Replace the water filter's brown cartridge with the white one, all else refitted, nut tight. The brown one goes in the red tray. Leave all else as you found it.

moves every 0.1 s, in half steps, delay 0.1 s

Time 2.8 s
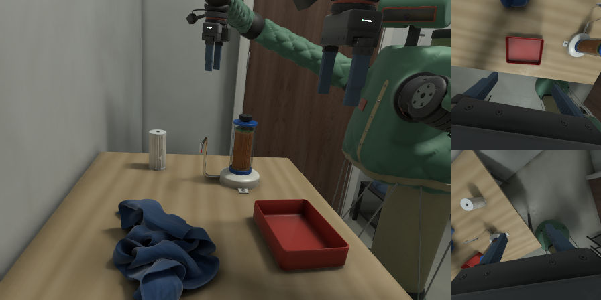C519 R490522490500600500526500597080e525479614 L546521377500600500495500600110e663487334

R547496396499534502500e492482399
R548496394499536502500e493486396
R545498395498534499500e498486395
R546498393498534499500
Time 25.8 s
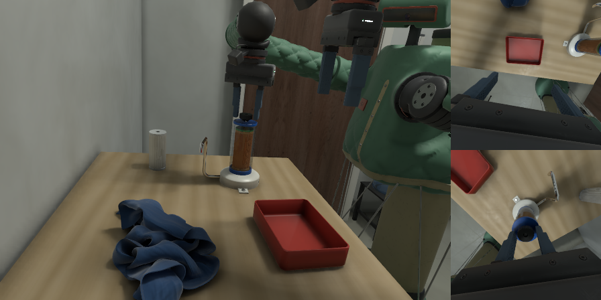C519 R514545434500600500404500527040e517497561 L546521377500600500495500600110e663486334

R503496503500524500500
R503496503500564500500
R501496503500596500500e507480488
R501496503499608502500
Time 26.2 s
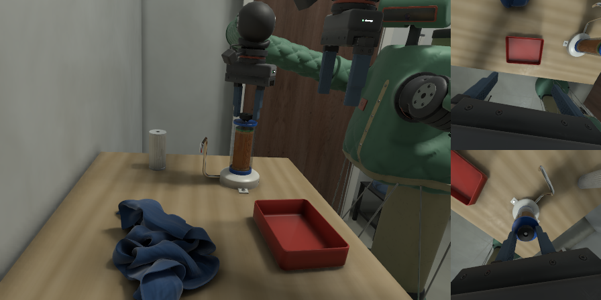C519 R514545434500600500421500561040e518494561 L546521377500600500495500600110e663486334

R501496503500608500500
R504496502500606500500
R502496501500610500500
R503496503500608500500e511474489
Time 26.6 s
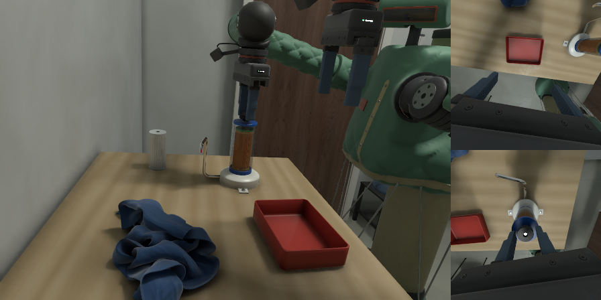C519 R514545434500600500486500599040e520489561 L546521377500600500495500600110e663486334

R501496503497606501500
R503496503497608501500
R502496501500608500500e512472486
R501496503501610498500
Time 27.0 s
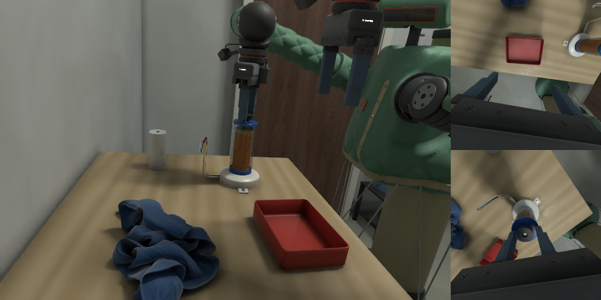C519 R514544434500600500550501586040e522483561 L546521377500600500495500600110e663486334

R502496501500608500500
R503498503500606500500
R504496502499608502500e518466482
R501496503500608500500
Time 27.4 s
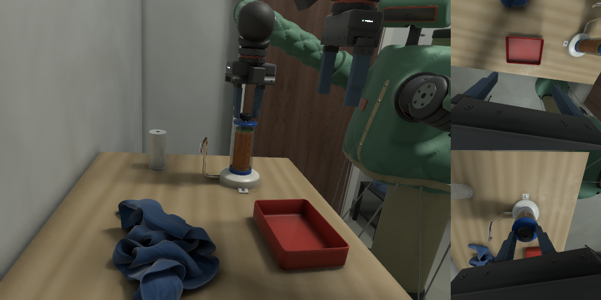C519 R514544434500600500596500527040e525476560 L546521377500600500495500600110e663486334

R502496501500608500500e522466479
R502496501500608500500
R504496502499606502500
R501496503499608502500e527460476
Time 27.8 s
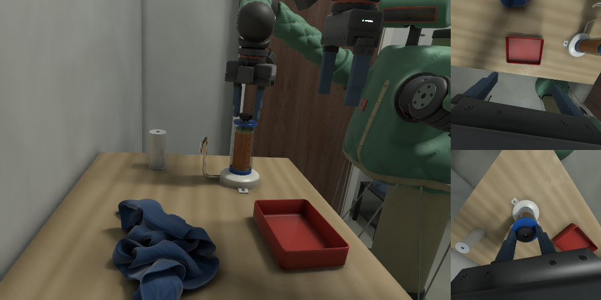C519 R514544434500600500582500443040e531464558 L546521377500600500495500600110e663486334

R503496503500606500500
R501496503500606500500
R502498501500608500500e533464468
R501496503500606500500
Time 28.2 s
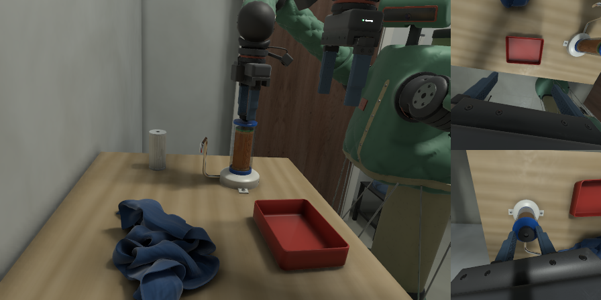C519 R514545434500600500521500402040e538454554 L546521377500600500495500600110e662486334

R503496503500610500500
R503496503499608502500
R502496501499608502500e544464455
R501496503500608500500
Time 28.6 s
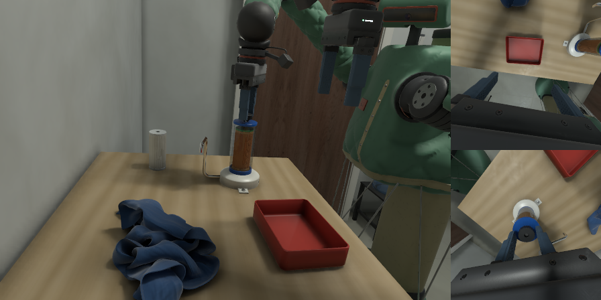C519 R514545434500600500455500411040e545447551 L546521377500600500495500600110e662486334

R501496503500608500500
R501496503500606500500
R502496501500586500500
R503496503500542500500
